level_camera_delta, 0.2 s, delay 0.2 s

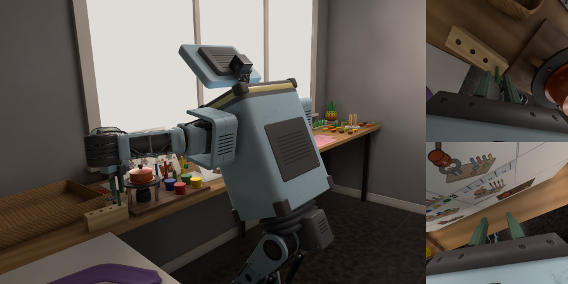R 126 483 1759, 0 100 0, 86 0 50, 40. L -400 461 1201, 1 100 0, 48 -1 88, 27. Base. Camera 584, -1 22 97, 100 4 0

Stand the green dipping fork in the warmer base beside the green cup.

R500500500 L500512500500500500500 B500500500
